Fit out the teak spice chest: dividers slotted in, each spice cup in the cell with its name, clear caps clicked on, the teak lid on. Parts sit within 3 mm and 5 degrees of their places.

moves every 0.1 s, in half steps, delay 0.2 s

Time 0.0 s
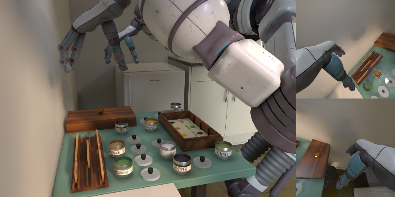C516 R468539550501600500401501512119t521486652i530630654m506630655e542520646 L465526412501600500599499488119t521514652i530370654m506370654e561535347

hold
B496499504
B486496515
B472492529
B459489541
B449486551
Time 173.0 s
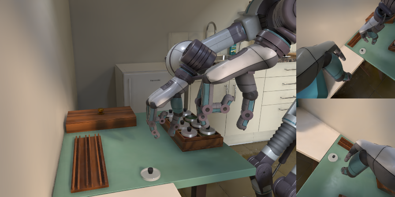C516 R509580422501600501403502477013t521535653i523581655m509554592e538541545 L540551374500600500599500489037t521481653i521403655m509445592e674514342

R465556453e517512458
R484562482e516522486
R496550500
R500522502
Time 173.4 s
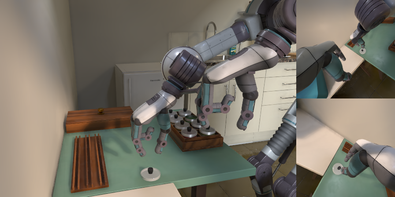C516 R500588408501600501403502477013t521535653i523581655m509554592e540539529 L540552374500600500599500489037t521481653i521403655m509445592e674514342

R500510502
hold
hold
hold
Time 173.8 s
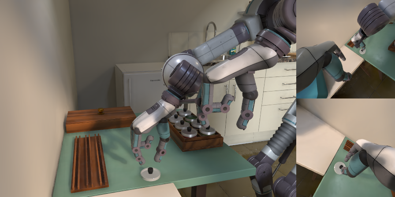C516 R499593408500600500403500476013t521535653i523581655m509554592e542542530 L540551374500600500599500489037t521481653i521403655m509445592e674513342

hold
R502520498
R502538498t500501500i500499500
R502538498t500504500i500495500
R500522498t500504500
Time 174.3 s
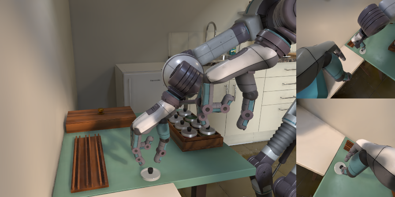C516 R499594408500600500403500476013t521535653i523581655m509554592e542543530 L540551374500600500599500489037t521481653i521403655m509445592e674513342

Rt500504500i500495500
Rt500504500i501495500
R500500500t500504500i501495500
Rt500504500i501495500
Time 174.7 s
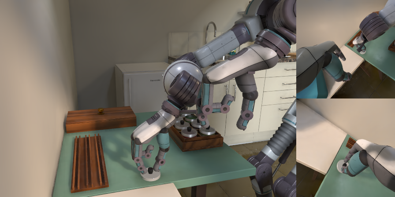C516 R500600408500600500403500476006t522539653i524576655m509554592e544545529 L540552374500600500599500489037t521481653i521403655m509445592e674513342

Rt500502499i500497499
Rt501507498i501492497m500500497
Rt501512496i502487495m500499496
Rt501513496m500500496
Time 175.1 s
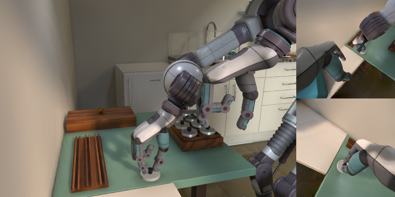C516 R500600408500600500403500476003t522541653i524573655m509554592e544545529 L540551374500600500599500489037t521481653i521403655m509445592e674513342

R500496500t501514496i502487496m500500496
R500474500m500500496
R500448502m500500496e484474502
R502422504m500500496e478462504
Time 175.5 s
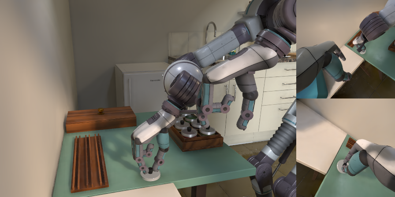C516 R500600408500600500403500476001t521542653i524572655m509554588e544545529 L540552374500600500599500489037t521481653i521403655m509445592e674513342

R508412512502500500500e478462510
R521428540t503513496m500500496
R537458571
R545482589
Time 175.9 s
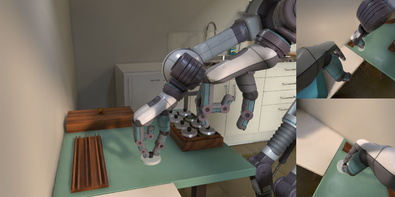C516 R500585409500600500403500476001t521542653i524572655m509554583e540539531 L540552374500600500599500489037t521481653i521403655m509445592e674514342

R547494593m500502498e493516588
R547500593e495514588
R547502591e499514586
R549504591e503516584
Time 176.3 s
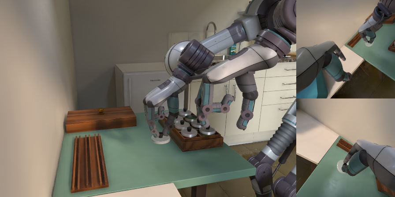C516 R509579426499600499403499476001t521542653i524572655m509555579e537541548 L540551375500600500599500489037t521481653i521403655m509445592e674513342

R549502593e507512584
R549502593e509510584
R547504593e513510584
R547504591e515508584
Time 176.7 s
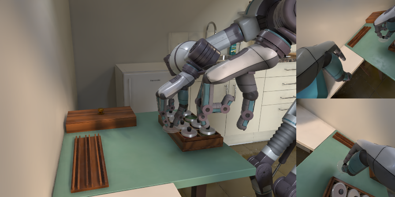C516 R519579446499600499403499476002t521542653i524572655m509556578e538544566 L540552374500600500599500489037t521481653i521403655m509445592e674513342

R549502591e517506584
R549502593e521504584
R549502593e523500586
R549504593e527498586
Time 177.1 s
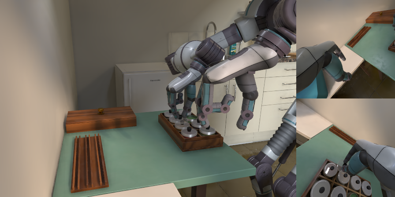C516 R530579466499600499403499476002t521542653i524572655m509556578e541546585 L540552374500600500599500489037t521481653i521403655m509445592e674513342

R547508589e531498586
R539516575e531500574
R529522556e527502558
R517520532
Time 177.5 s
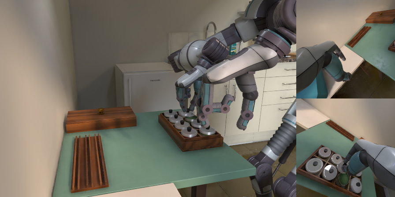C516 R540579485499600499403499476002t521542653i524572655m509556578e547546604 L540552374500600500599500489037t521481653i521403655m509445592e674513342

R506516512
hold
hold
hold
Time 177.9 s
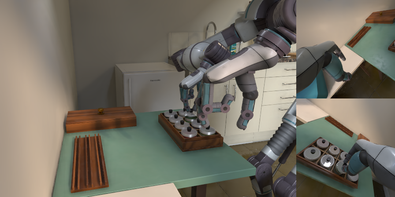C516 R544583493500600500403500476002t521542653i524572655m509556578e551547613 L540551374500600500599500489037t521481653i521403655m509445592e674513342

hold
hold
R498506500498500494500
R496512500494500488500
R494516502494500488500
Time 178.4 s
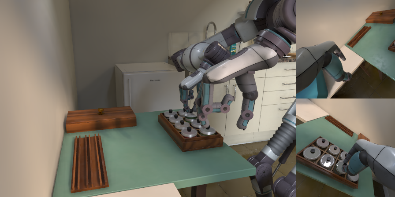C516 R544584493500600500403500476002t521542653i524572655m509556578e551547612 L540551374500600500599500489037t521481653i521403655m509445592e674513342

R496514502496500492500
R500510504
R504504504
hold
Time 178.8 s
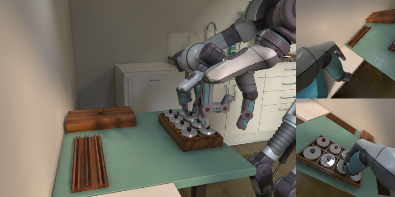C516 R544587494508600497403507476002t521542653i524572655m509556578e553547615 L540551374500600500599500489037t521481653i521403655m509445592e674513342

R502502502
R500506500
R498510500
R498516500
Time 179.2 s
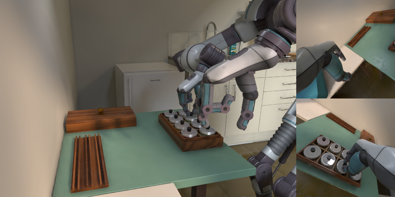C516 R544587494508600497403507476002t521542653i524572655m509556578e554547616 L540552374500600500599500489037t521481653i521403655m509445592e674513342

R500520500
R500520500t504514496i502489496
R500518502t501514496i502488496
R500512502
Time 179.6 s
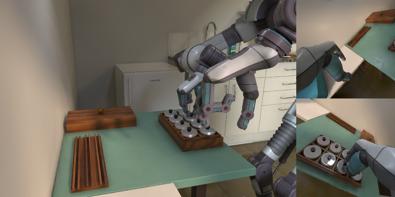C516 R544588494507600496403506476003t521540653i524570654m509556578e555548616 L540551374500600500599500489037t521481653i521403655m509445592e674513342

R500506500t501511497i501492497
R498500500t501504499i501497499e494492498
R498494502t501500500i500501500
Rt501499500
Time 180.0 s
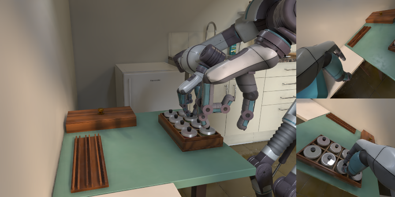C516 R544588494507600496403506476003t521540653i524570654m509556578e555548616 L540552374500600500599500489037t521481653i521403655m509445592e674513342

R500496500t501499500
Rt500499500i500500499
Rt500497500i500503500
Rt500494500i499508500m500498503
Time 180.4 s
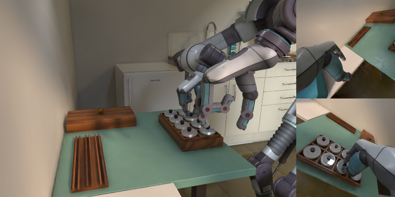C516 R544587494508600497403507476006t522538653i524572654m509556578e554547616 L540551374500600500599500489037t521481653i521403655m509445592e674513342

Rt500496500i499508501m500500505
Rt500499500m500499506
R500484500m500497507
R502462498t500501500i499501500m500498506
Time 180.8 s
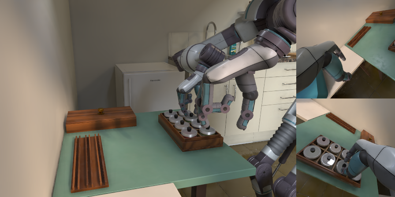C516 R544587494508600497403507476014t521533653i524580655m509555582e554547616 L540552374500600500599500489037t521481653i521403655m509445592e674513342

R508456474500500502500t500501500m500499505
R519462442502500504500e461504421
R525476420504500504500m499500503e458512393
R525488410504500506500m499501502e464518383
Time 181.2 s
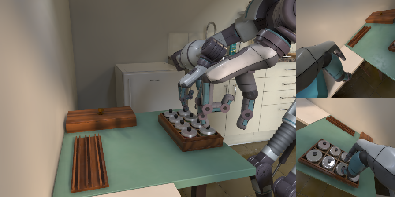C516 R545580490507600496403506476012t521534653i523581655m509553590e551546613 L540551375500600500599500489037t521481653i521403655m509445592e674513342

R527498408504498506500m500501502e472520382
R529500410504498508500m500501502e480516382
R525506424m500501501e490512402
R519512440500500504500e497510430
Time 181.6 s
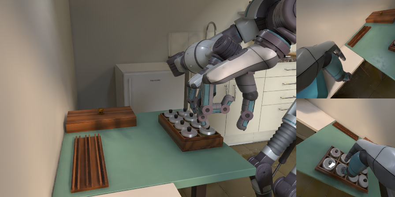C516 R551577471503600499403502476013t521535653i523581655m509554592e544549589 L540552374500600500599500489037t521481653i521403655m509445592e674514342

R511514466
R504510488
R500508500
hold
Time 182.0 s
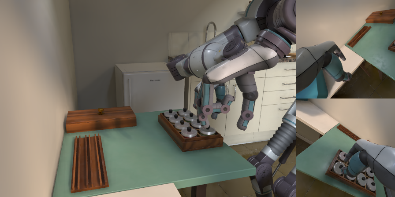C516 R554580460500600500403500476013t521535653i523581655m508554593e542552573 L540552374500600500599500489037t521481653i521403655m509445592e674514342

hold
hold
hold
hold
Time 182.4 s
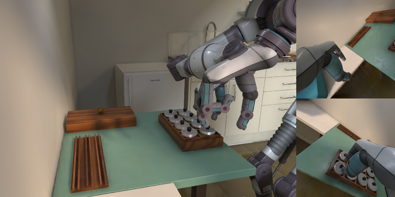C516 R554580461500600500403500476013t521535653i523581655m508554593e543552573 L540551374500600500599500489037t521481653i521403655m509445592e674513342

R498520500
R498538498t500502500i500498500
R498536498t500505500i501495500
R500522498
R500512500t500504500i501495500
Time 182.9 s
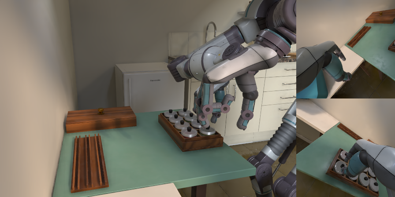C516 R554585460500600500403500476012t522535653i523581655m508554593e544554574 L540552374500600500599500489037t521481653i521403655m509445592e674513342

Rt500504500i501495500
Rt500499500i500495500
Ri500495500
Rt500505499i500497499
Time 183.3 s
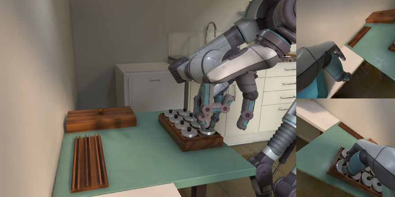C516 R554588460500600500403500476004t522540653i524575655m508554593e545555575 L540551374500600500599500489037t521481653i521403655m509445592e674513342

Rt501512497i502492497m500500497
Rt501518495i502487495m500499496
Rt501517495i502485495m500500496
Rm500500496
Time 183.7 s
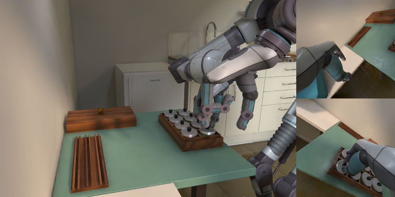C516 R554588460500600500403500476002t522541653i524572655m508554592e545555575 L540552374500600500599500489037t521481653i521403655m509445592e674513342

R500496498t502516495m500500496
R500492498m500500496
Ri503484494m500500496
hold
